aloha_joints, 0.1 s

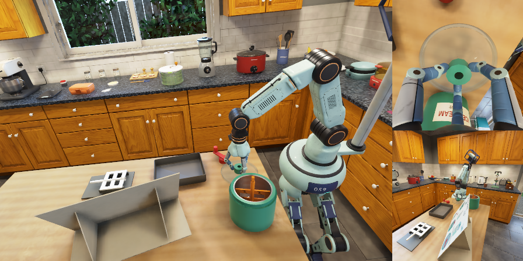R joints 77 16 109 14 54 -163, 96 -434 61, 0 1 -100, 22 98 1, 40, tips 0 -27 145, 26 17 146, -22 12 145. Torso joints 166. Base. Camera 894 -545 742, -86 -7 -51, -3 100 -9
[1.347, 0.285, 1.894, 0.242, 0.940, -2.840, 0.28, 0.000, -0.027, 0.145, 0.026, 0.017, 0.146, -0.022, 0.012, 0.145, 0.166, 0.000, 0.000, 0.000]

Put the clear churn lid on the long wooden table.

[1.341, 0.309, 1.924, 0.251, 0.880, -2.844, 0.18, 0.001, 0.002, 0.130, -0.013, -0.009, 0.116, 0.007, -0.005, 0.126, 0.166, 0.000, 0.000, 0.000]
